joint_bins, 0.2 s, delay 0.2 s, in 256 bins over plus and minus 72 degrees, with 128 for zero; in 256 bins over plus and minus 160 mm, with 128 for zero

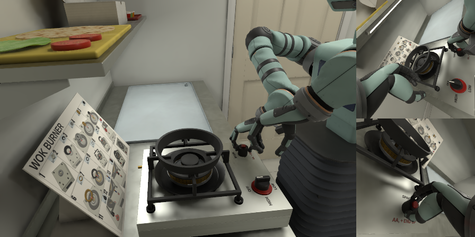R joints 119 9 -100 84 113 -102 162, 459 101 107, 0 0 -100, 87 -50 0, 27, tips 13 19 104, 20 58 105, 5 59 105. L joints 95 96 -75 108 127 -66 16, 497 310 256, 0 0 -100, -82 57 0, 22, tips 13 -22 104, 20 -56 105, 5 -56 105. Torso joints 239. Base. Camera 721 668 537, -8 -88 -47, -99 12 -4

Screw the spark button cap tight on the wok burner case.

128 128 128 128 128 128 128 112 128 128 128 128 129 128 128 129 128 128 128 128 128 128 128 128 67 128 128 128 128 128 128 128 128 128 128 128 128 128
